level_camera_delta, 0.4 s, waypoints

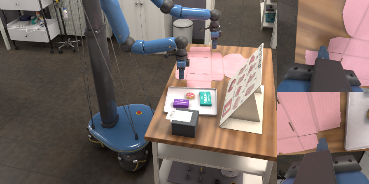R 183 957 1550, 0 100 0, -18 0 -98, 0. L 450 955 1913, 5 100 -1, -18 0 -98, 0. Base. Camera 990, -4 56 83, 100 8 0

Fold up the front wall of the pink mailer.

R502512501 L500513499500500500500 B500500500
